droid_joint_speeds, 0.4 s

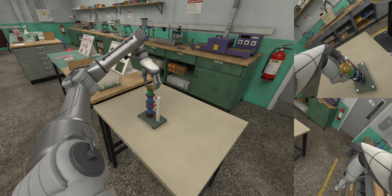R joints 70 77 -28 103 -101 96 -142, 578 -310 1107, 0 0 -100, 100 0 0, 104, tips 9 -10 133, 25 112 135, 7 113 135, -11 113 131. L joints 42 81 -12 80 119 -102 -62, 557 543 982, 1 -1 -100, -19 98 -1, 38, tips 14 -21 134, 26 -76 135, 7 -76 136, -10 -46 60. Torso joints 590. Base. Head 49 32. Camera 115 69 1311, 56 64 -53, 75 -66 0

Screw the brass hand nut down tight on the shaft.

[0.00, -0.01, 0.00, -0.01, 0.00, 0.00, -0.01, 0.00, 0.000, 0.000, 0.000, 0.000, 0.000, 0.000, 0.000, 0.000, 0.000, 0.000, 0.000, 0.000, -0.95, 0.77, 0.15, 0.92, -0.33, 1.67, 1.92, 0.57, -0.001, 0.014, -0.002, 0.000, -0.011, 0.000, 0.000, -0.011, 0.000, 0.000, 0.000, 0.000, -0.001, 0.000, 0.000, 0.000, 0.00, 0.00]
